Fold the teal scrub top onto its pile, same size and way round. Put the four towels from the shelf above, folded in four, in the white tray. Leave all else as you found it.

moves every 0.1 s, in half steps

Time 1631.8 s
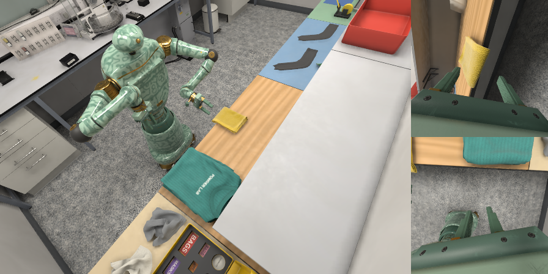C556 R401711415519597486462494408032e331675385 L477761478576531443475595518084e483707550

L511516504486502481500
hold
hold
hold
hold
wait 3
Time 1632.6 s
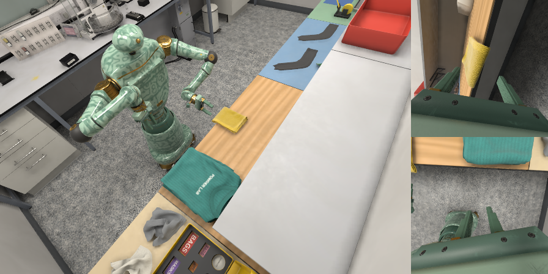C556 R401711415519597486462494408032e331675385 L478762478577525441480597514084e482711551

L513502490498500497500
L527506482496500495500e499502496
L534506479498500494500e499504498
L534506479499500496500
L533504478498500497500
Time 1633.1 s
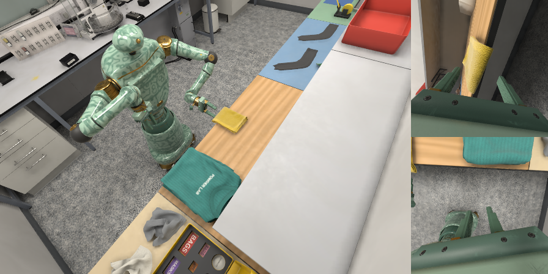C556 R401711415519597486462494408032e331675385 L484763474578521441484598513084e481711550

L532502476498500497500e500500493
L532502476498500497500e499506498
L530502477498500497500
L519500486
hold
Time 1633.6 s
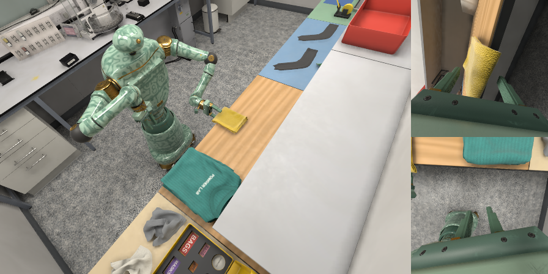C556 R401711415519597486462494408032e331675385 L492764468579517441486599510084e481711548

L498500501
hold
hold
hold
L500498500500500500460
L500496500500500500460
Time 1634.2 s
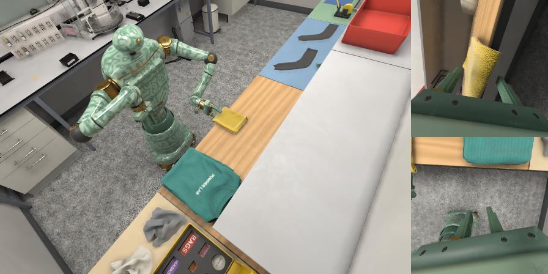C556 R401711415519597486462494408032e331675385 L492764468579517441486598511079e481711548

L500498500500500500460
L500498500500500500460
L500500500500500500461
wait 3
L498500501
hold
hold
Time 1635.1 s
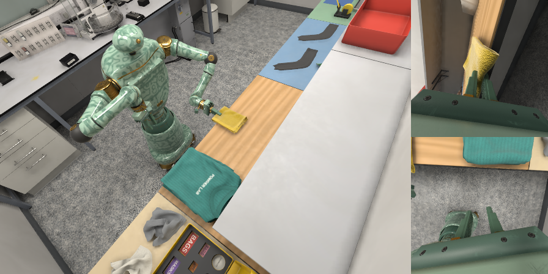C556 R401711415519597486462494408032e331675385 L492764468579517441486599510011e481711548

hold
hold
R501498502502510499500 L503478498505500506500
R502498503503520498500 L505454494511500514500
R502500503505524496500 L508440491513500518500e519432508
R500500503505524496500 L507440492512500516500e515432506
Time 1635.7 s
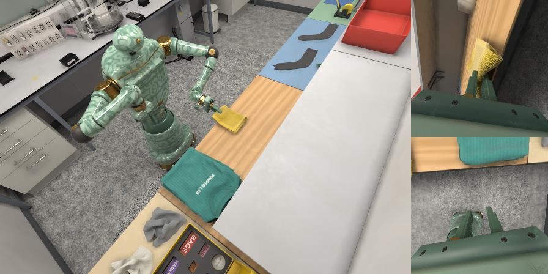C556 R401711415519597486450497414032e332676385 L494754466576529442477596518010e484702550

R501498502505524496500 L505440494512500516500e512436509
R502498503505524496500 L502440493513498518500e510440510
R502500503505524496500 L502440493513498518500e508438507
R502500503505524496500 L501440494512500516500e504434505
R502500503505524496500 L498438494512500516500e502438509
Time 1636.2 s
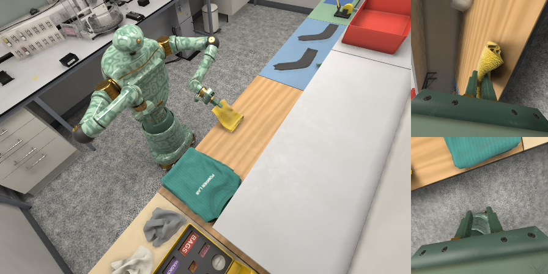C556 R402711416519597486432503427032e333677385 L494739465571546447463589528010e486686552

R501498504505524496500 L498438494513500518500e498440507
R501498504505524496500 L498440494513500518500e496440505
R502500503503522498500 L496440495512500516500
R502500503503522498500 L488442501511500514500
R502498503505522496500 L479444506508500511500
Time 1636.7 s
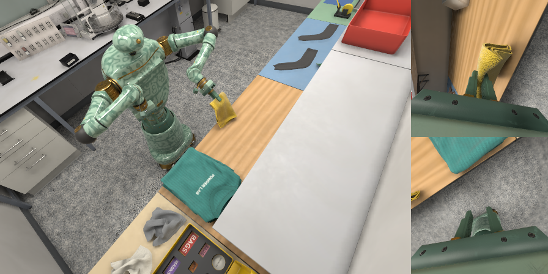C556 R403711416519597486419507441032e335678385 L493725464563560452452580536010e485671554

R500498503505522496500 L470448510509500508500
R501500502505522496500 L464450512508498507500
R502500503503522498500 L462450513505498506500
R502498503503522498500 L461450514505500506500
R502498503504522495500 L461448514506500508500
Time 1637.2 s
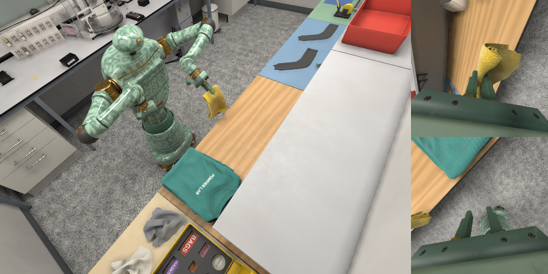C556 R404711417519597486409512461032e337679385 L482710467559568456446574541010e482659555

R501500502505522496500 L461448514506500508500
R501500502503522498500 L462448513505500506500
R502498503503522498500 L462450513505500506500
R502498503505522496500 L462450513506500508500
R501498502505520496500 L464454512506500508500
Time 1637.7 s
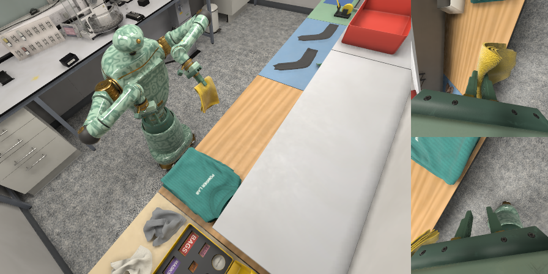C556 R404711417519597486403516481032e338680385 L472697471554573459441568544010e478648556

R500500503 L476470508
R500500503500504500500
hold
hold
hold
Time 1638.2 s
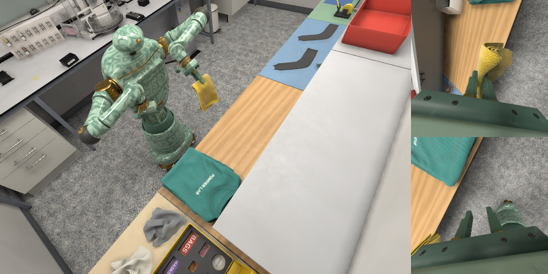C556 R404711418519597485403517485032e339680385 L470694471553574460441567545010e476645556

hold
hold
hold
hold
hold
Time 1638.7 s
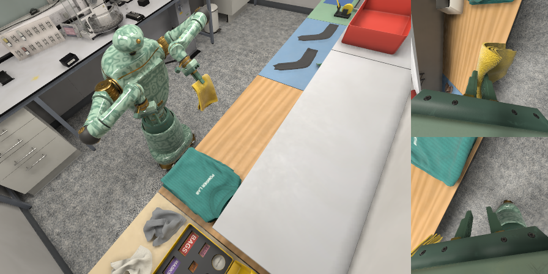C556 R404711418519597485403517485032e339680385 L470694471553574460441567545010e476645556

hold
hold
hold
hold
hold
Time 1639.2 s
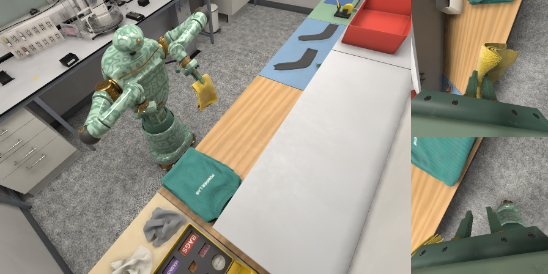C556 R404711418519597485403517485032e339680385 L470694471553574460441567545010e476645556

hold
hold
hold
hold
hold
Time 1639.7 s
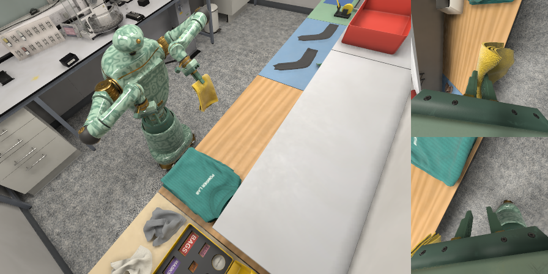C556 R404711418519597485403517485032e339680385 L470694471553574460441567545010e476645556

hold
hold
hold
hold
hold
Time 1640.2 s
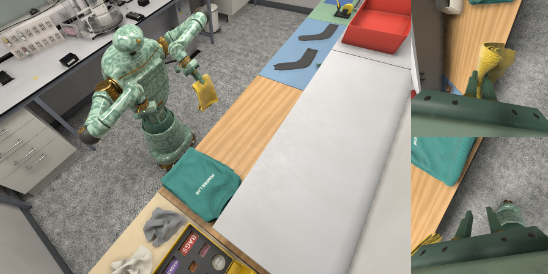C556 R404711418519597485403517485032e339680385 L470694471553574460441567545010e476645556

hold
hold
hold
hold
hold
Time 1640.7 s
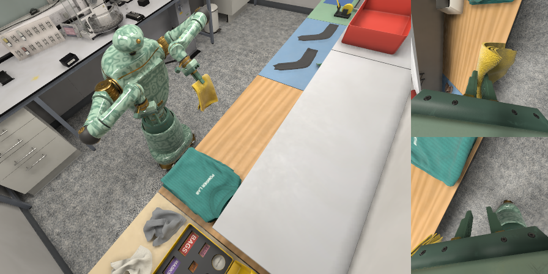C556 R404711418519597485403517485032e339680385 L470694471553574460441567545010e476645556

hold
hold
hold
hold
hold
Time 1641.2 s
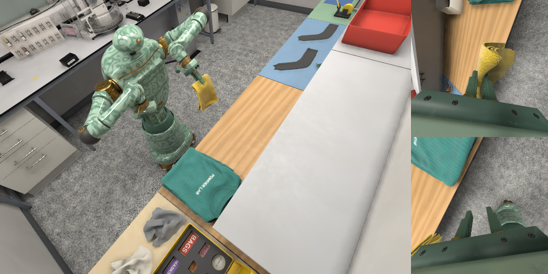C556 R404711418519597485403517485032e339680385 L470694471553574460441567545010e476645556

hold
hold
hold
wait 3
B501499500
B503497500
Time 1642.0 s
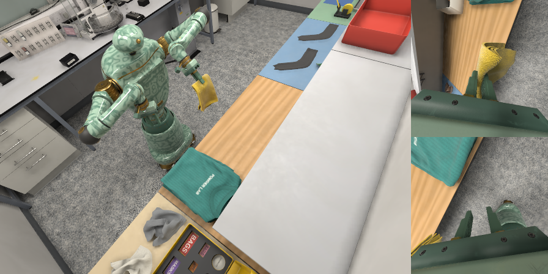C556 R404711418519597485403517485032e339680385 L470694471553574459441567545010e476645556

B505495500
B508493500
B510491500
B511490500
B512488500
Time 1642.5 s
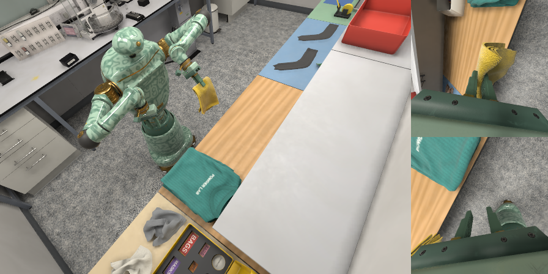C556 R406711411519597485403517485032e340680379 L471694465553574460441567545010e477645551

B515486499
B517485499
B518484500
B519482500
B521480500
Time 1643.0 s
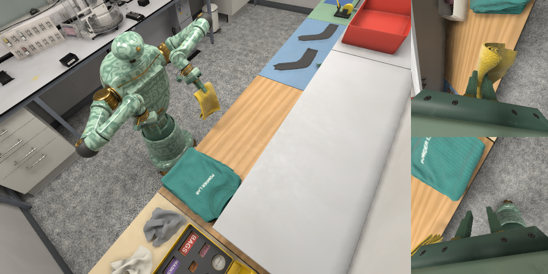C556 R407711400519597485403517485032e342680367 L473694454553574459441567545010e479645538

B522479500
B523478500
B525478500
B526477499
B526476499
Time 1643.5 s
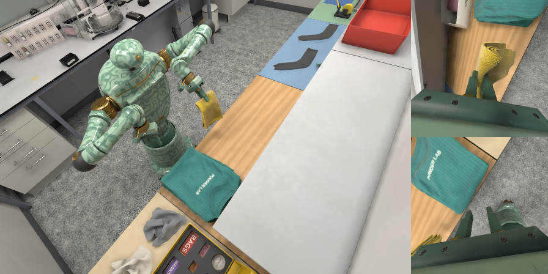C556 R411711381519597485403517485032e345680350 L477694435553574459441567545010e482645521

B526475500
B527474500
B528474500
B528474500
B528474499
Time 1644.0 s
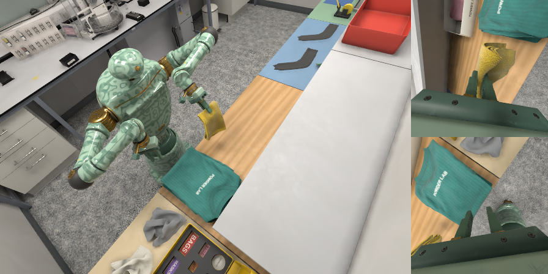C556 R414711361519597485403517485032e348680331 L480694415553574459441567545010e485645502

B528474499
L498498501 B528475500
B527475500
B527475500
B526476499
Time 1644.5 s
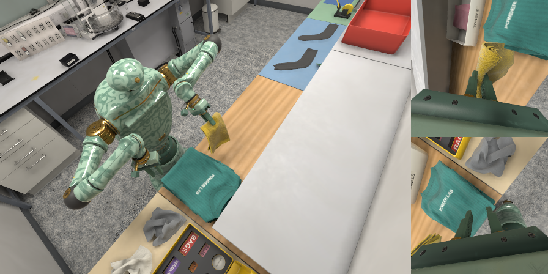C556 R417711342519597485403517485032e351680311 L483694395553574459441567545010e489645482

B525477499
B524477500
B523478500
B522480500
B521481500
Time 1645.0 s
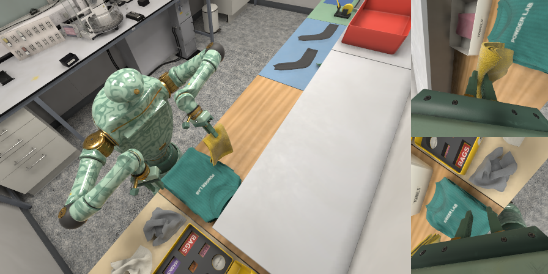C556 R420711325519597485403517485032e354680294 L486694378553574459441567545010e492645465

B519482500
B518484499
B516485499
B514487500
B512488500
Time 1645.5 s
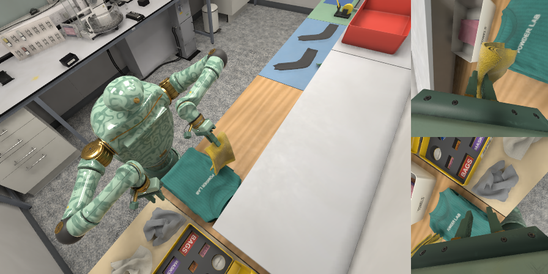C556 R422711313519597485403517485032e356680282 L488694367553574459441567545010e494645453

B511490500
B509492500
B507494500
B505496500
B503497500
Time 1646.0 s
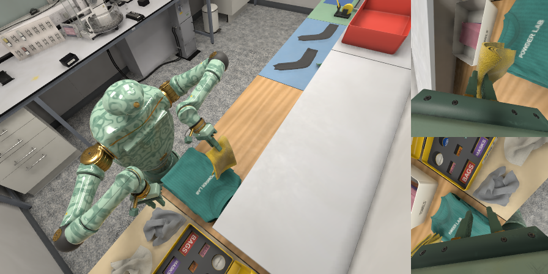C556 R423711308519597485403517485032e357680276 L489694362553574459441567545010e495645447

hold
hold
B501499500
B502498500
B503497500
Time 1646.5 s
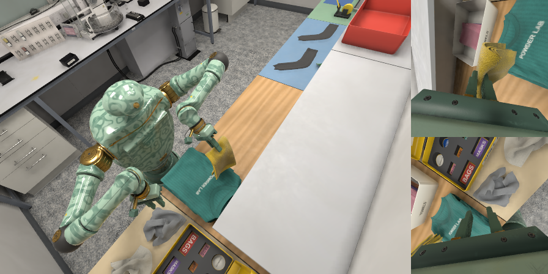C556 R423711307519597485403517485032e357680275 L489694361553574459441567545010e495645446

B504497500
B504496500
B505496500
B505495500
B506494500
